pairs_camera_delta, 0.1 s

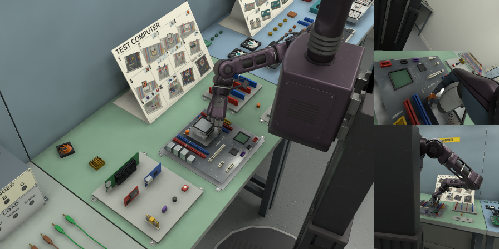R 114 7 1383, 0 70 72, -23 70 -68, 3, tips 13 28 104, 13 49 106, 5 38 53, -9 36 47, -18 35 43. Base. Camera 1043, 0 -70 -72

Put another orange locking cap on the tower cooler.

position x=+0 y=+2 z=+3 rotation rx=+0.0 ry=+0.0 rz=+0.0 grip=-3 thumb thumb_x=+1 thumb_y=+11 thumb_z=-3 index index_x=+2 index_y=-12 index_z=-4 middle middle_x=+0 middle_y=+0 middle_z=+0 ring ring_x=+0 ring_y=+0 ring_z=+0 little little_x=+0 little_y=+0 little_z=+0 | base forward=+0 left=+0 turn_left=+0.0
